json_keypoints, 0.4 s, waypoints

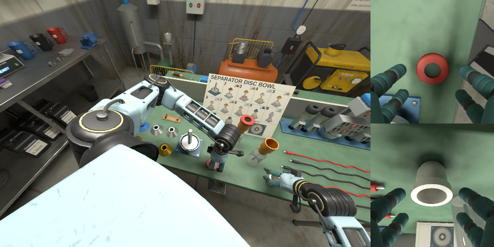R 496 -119 57, 42 32 -85, -61 79 0, 65, tips 19 -41 131, 19 41 131, -19 41 131, -19 -41 131. L 347 110 62, 0 0 -100, -80 -60 0, 63, tips 18 40 131, 19 -40 131, -19 -40 131, -19 40 131. Base. Camera 104 54 637, 41 43 -80, 73 -69 0
{"right": {"points": [445.7, -157.6, 159.1, 521.6, -153.3, 56.9, 469.6, -85.7, 56.7], "thumb": [18.7, -40.6, 131.2], "index": [18.6, 40.9, 131.3], "middle": [-18.6, 40.8, 131.4], "ring": [-18.6, -40.6, 131.4]}, "left": {"points": [347.0, 109.4, 182.0, 313.7, 84.9, 61.9, 380.2, 135.2, 62.1], "thumb": [18.4, 39.6, 130.8], "index": [18.6, -40.0, 131.2], "middle": [-18.6, -40.0, 130.9], "ring": [-18.6, 39.7, 131.3]}, "base": [0.0, 0.0, 0.000]}

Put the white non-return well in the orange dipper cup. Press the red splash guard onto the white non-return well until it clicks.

{"right": {"points": [445.8, -157.7, 159.0, 521.8, -153.4, 56.8, 469.6, -85.6, 56.6], "thumb": [18.7, -40.8, 131.2], "index": [18.6, 41.3, 131.3], "middle": [-18.6, 41.5, 131.4], "ring": [-18.6, -41.0, 131.4]}, "left": {"points": [344.5, 112.2, 136.4, 310.7, 86.4, 16.6, 377.2, 137.5, 16.2], "thumb": [18.4, 39.9, 130.8], "index": [18.6, -40.3, 131.2], "middle": [-18.6, -40.4, 131.0], "ring": [-18.6, 40.1, 131.3]}}
